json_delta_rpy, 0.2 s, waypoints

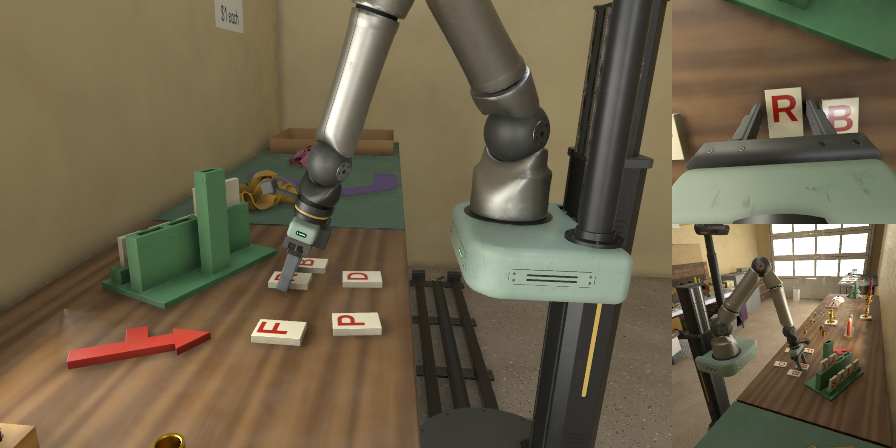R 451 147 15, 34 -1 -94, -1 -100 0, 63. Base. Camera 275 971 374, 10 -95 -30, -99 -11 0

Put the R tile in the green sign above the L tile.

{"arm": {"position": {"x": -0.2, "y": 0.1, "z": 0.0}, "grip": 0.21}, "base": {"forward": 0.0, "left": 0.1, "turn_left": 0.0}}
